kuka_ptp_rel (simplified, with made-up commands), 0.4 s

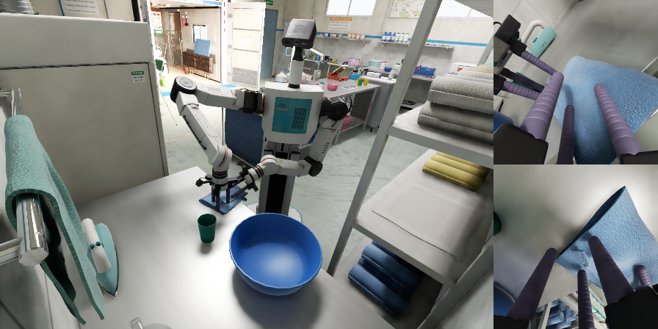R joints 119 55 41 109 78 74 56, 556 -317 891, 0 -1 -100, -53 -85 1, 60. L joints -2 -6 130 110 -161 -53 153, 452 -291 894, 51 -78 -37, -82 -32 -47, 58. Torso joints 768. Camera 1373 -169 1591, -86 -4 -51, -8 100 6

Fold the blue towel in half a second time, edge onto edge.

R: PTP_REL {A1 -0.36, A2 -0.06, A3 0.04, A4 -0.12, A5 0.09, A6 -0.26, A7 0.05}
R: GRIP(16.0)
